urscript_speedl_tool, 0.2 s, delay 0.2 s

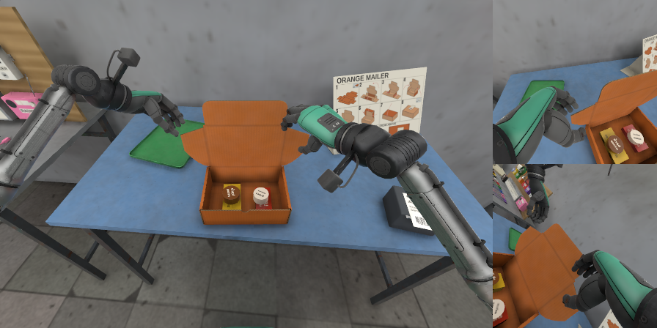R 116 308 395, -19 80 57, -55 -57 62, 50, tips 15 14 125, 21 79 125, 4 80 125, -13 80 122, -27 82 109. L -185 321 458, 55 83 -7, 1 -9 -100, 41, tips 15 -20 124, 21 -75 125, 4 -76 125, -12 -75 121, -27 -77 109. Base. Head 0 43. Camera 585, 0 71 70, 100 0 0

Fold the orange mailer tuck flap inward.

speedl(in_tool([0.087, 0.175, 0.025, -0.38, -0.34, 0.89]), a=5) # right
rq_move(137) # right
set_thumb([0.000, 0.000, 0.002]) # right
set_index([0.000, 0.005, 0.000]) # right
set_middle([-0.001, -0.008, 0.000]) # right
set_ring([0.000, -0.009, 0.000]) # right
set_little([0.000, 0.000, 0.000]) # right
speedl(in_tool([0.000, 0.000, 0.000, 0.00, 0.00, 0.00]), a=5) # left
rq_move(156) # left
set_thumb([0.000, -0.002, 0.000]) # left
set_index([0.000, 0.010, 0.000]) # left
set_middle([0.000, 0.016, 0.000]) # left
set_ring([0.000, 0.000, 0.000]) # left
set_little([0.000, 0.000, 0.000]) # left
set_base([0.000, 0.000, 0.00])
set_head([0.00, 0.00])
